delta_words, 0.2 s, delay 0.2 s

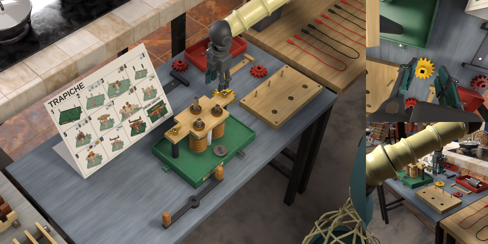R 127 1324 1354, -1 100 0, -68 -1 73, 52. Base. Camera 1407, 0 75 66, 100 0 0

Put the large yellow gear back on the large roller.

R right 30 down 39 away 24 ccw 2 B500500500
